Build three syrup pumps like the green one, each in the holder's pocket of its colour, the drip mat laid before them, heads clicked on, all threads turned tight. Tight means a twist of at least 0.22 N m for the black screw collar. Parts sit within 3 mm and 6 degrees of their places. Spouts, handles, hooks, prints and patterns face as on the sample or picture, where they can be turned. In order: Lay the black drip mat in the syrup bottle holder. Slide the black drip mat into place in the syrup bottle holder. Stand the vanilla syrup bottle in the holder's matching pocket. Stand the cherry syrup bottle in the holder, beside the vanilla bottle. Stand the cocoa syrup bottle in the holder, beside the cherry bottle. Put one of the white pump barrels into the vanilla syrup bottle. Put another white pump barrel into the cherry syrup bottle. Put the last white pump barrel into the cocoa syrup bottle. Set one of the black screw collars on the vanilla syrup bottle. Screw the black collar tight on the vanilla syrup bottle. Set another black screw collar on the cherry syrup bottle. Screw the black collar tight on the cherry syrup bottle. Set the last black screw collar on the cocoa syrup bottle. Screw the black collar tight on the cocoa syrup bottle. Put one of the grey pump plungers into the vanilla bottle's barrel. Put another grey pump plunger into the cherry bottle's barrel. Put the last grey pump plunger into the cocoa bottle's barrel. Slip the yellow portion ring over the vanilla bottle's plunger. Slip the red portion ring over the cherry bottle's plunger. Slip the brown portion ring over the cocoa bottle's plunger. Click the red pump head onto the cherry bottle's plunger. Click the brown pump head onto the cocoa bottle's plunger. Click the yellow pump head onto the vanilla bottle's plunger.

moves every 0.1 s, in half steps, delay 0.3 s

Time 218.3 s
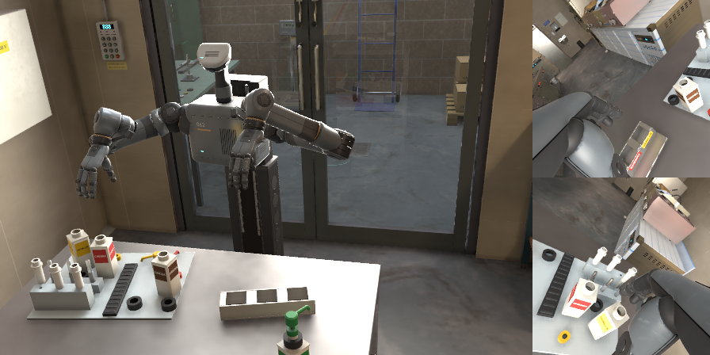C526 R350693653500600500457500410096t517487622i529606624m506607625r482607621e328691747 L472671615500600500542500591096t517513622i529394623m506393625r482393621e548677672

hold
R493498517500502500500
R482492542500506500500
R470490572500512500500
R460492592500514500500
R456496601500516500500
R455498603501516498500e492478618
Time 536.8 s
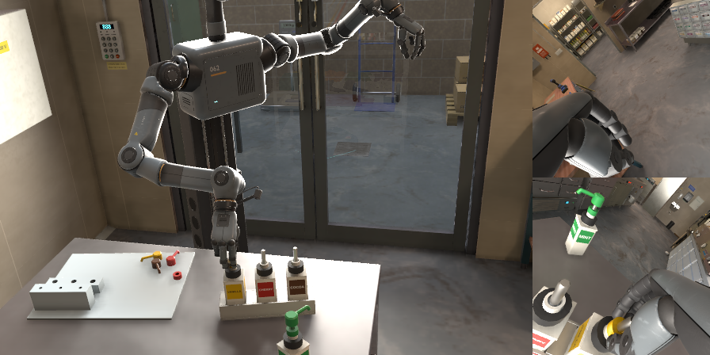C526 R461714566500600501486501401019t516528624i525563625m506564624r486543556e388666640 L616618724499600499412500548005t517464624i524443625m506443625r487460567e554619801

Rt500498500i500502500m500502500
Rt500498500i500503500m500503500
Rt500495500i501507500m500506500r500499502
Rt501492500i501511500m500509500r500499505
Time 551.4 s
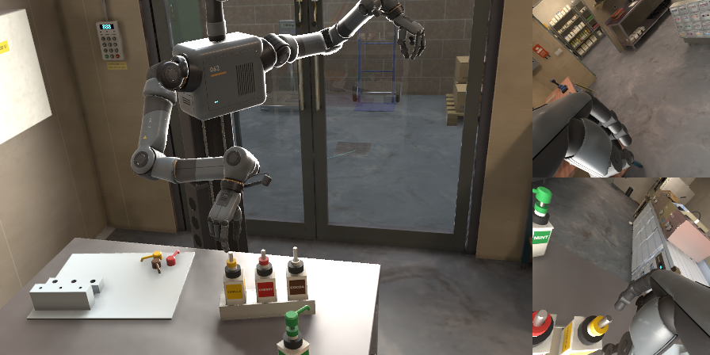C526 R457702572498600500448499415028t517516624i526577625m506544575r487540567e396670641 L616618724499600499412500548005t517464624i524443625m506443625r487460567e554619800

R392522520499526502500t500501500i500499500
R392522520500526500500t499501500
R394522521500526500500i500501500
R396522522500526500500e452492547
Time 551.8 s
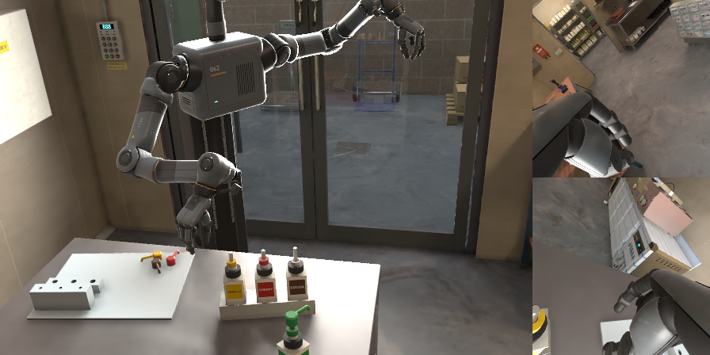C526 R434706576498600501430499428024t517518624i526573625m506544575r487540567e382671650 L616618724499600499412500548005t517464624i524443625m506443625r487460567e554619800

R394526521499526502500
R392528520499526502500
R392528520500526500500
R394530521500526500500
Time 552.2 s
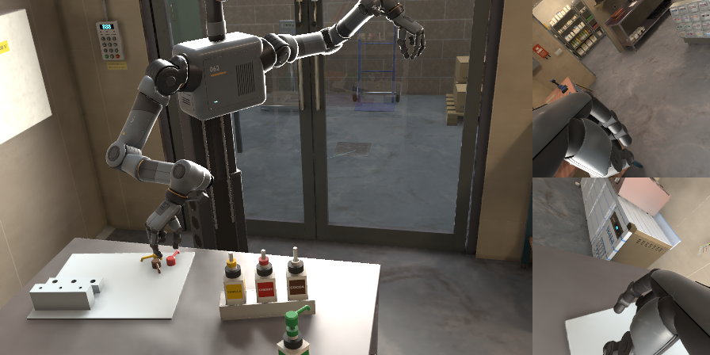C526 R411710581499600500418499443023t516519624i526573625m506544575r487540567e371671661 L616618724499600499412500548005t517464624i524443625m506443625r487460567e554619800

R396532522499526502500e473488539
R396534520499528502500
R396536520500528500500
R398540521500530500500
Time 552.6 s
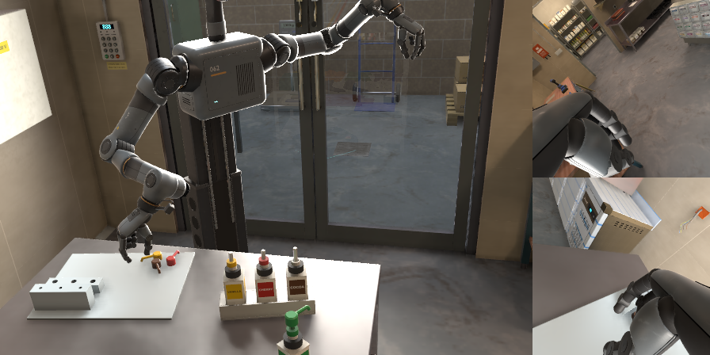C526 R388716585499600500408499460023t516519624i526573625m506544575r487540567e364669672 L616618724499600499412500548005t517464624i524443625m506443625r487460567e554619800

R401544519500532500500
R404548518499534502500e499500508
R413552516499536502500
R427554513499536502500
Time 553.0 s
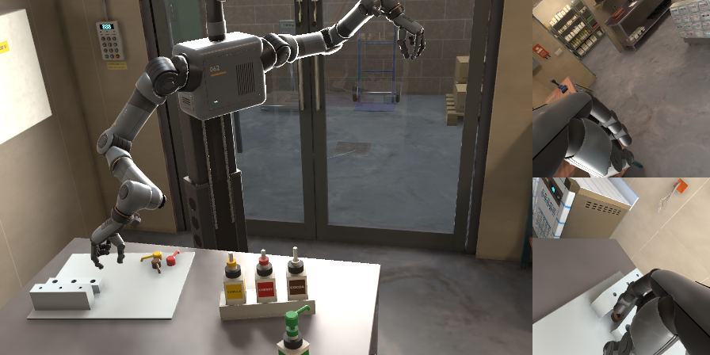C526 R365724590499600500402499480023t516519624i526573625m506544575r487540567e360668679 L616618724499600499412500548005t517464624i524443625m506443625r487460567e554619801

R448554511500534500500
R466548508500530500500
R483538504499522502500
R493526501499514502500
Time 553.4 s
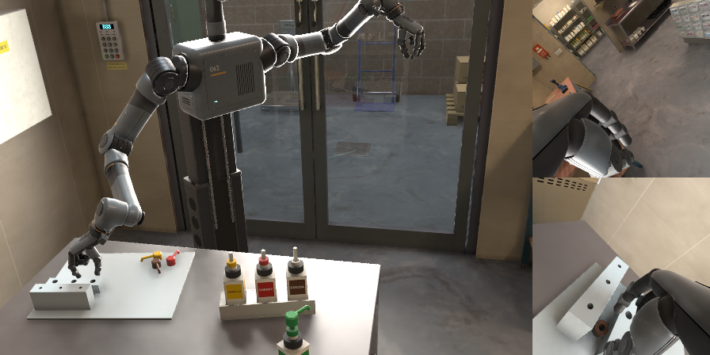C526 R346735593499600500400499507023t516519624i526573625m506544575r487540567e362669679 L616618724499600499412500548005t517464624i524443625m506443625r487460567e554619801

R497512501500508500500
hold
hold
hold
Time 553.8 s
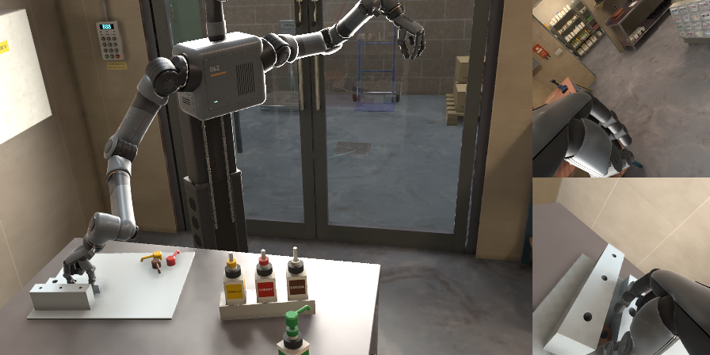C526 R341744594498600500403498524023t516519624i526573625m506544575r487540567e366672675 L616618724499600499412500548005t517464624i524443625m506443625r487460567e554619801

R500504500504500500500
R502508501507500499500
R503512499507500499500
R500516500
